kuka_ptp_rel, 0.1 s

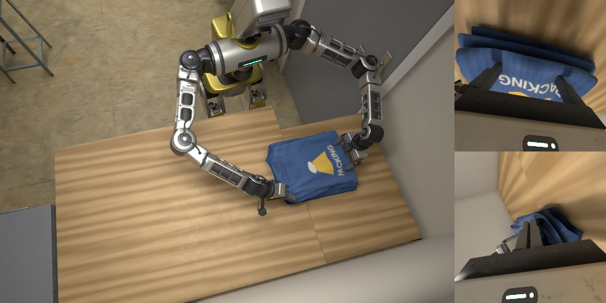R joints 82 29 -102 73 -53 23 44, 604 -12 85, 38 74 -56, -26 -49 -83, 3. L joints 78 49 -83 78 -88 83 110, 513 278 62, -2 -18 -98, 99 -13 0, 109. Torso joints 374. Base. Camera 748 -375 1223, -34 16 -93, 36 93 3

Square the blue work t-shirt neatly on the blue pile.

R: PTP_REL {A1 -0.41, A2 -0.17, A3 0.22, A4 -0.39, A5 0.08, A6 0.03, A7 -0.43}
R: GRIP(1.8)
